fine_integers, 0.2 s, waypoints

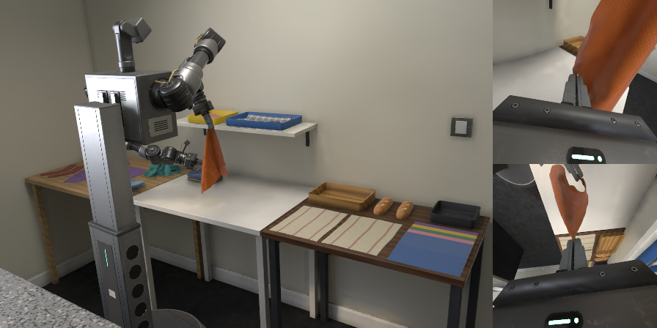R 449 -56 1211, 9 -37 -93, 97 23 0, 2. L 472 1 1005, 58 -77 -26, -80 -60 -1, 2. Base. Camera -1066 -1552 1645, 73 62 -29, 63 -77 -6
44860,-5613,121112,17465,22096,-3388,188,47210,130,100473,19116,-9558,14732,165,0,0,0

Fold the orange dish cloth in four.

44846,-5667,121137,17480,22087,-3391,0,47162,126,100475,19142,-9552,14711,0,-1,0,6
